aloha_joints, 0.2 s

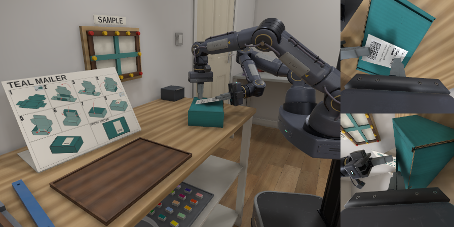R joints 28 63 49 136 -5 -70 -149, 485 -16 95, 88 44 -15, -17 1 -98, 0. L joints -20 57 14 56 -30 80 -35, 574 -13 106, 0 0 -100, 95 30 0, 0. Torso joints 447. Base. Camera 530 1067 380, 17 -93 -32, -99 -17 -2
[-0.349, 0.994, 0.246, 0.971, -0.519, 1.400, -0.614, 0.00, 0.497, 1.100, 0.860, 2.367, -0.085, -1.217, -2.604, 0.00, 0.447, 0.000, 0.000, 0.000]

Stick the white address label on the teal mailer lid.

[-0.343, 1.012, 0.242, 0.991, -0.522, 1.361, -0.606, 0.00, 0.495, 1.108, 0.852, 2.369, -0.095, -1.226, -2.604, 0.00, 0.447, 0.000, 0.000, 0.000]
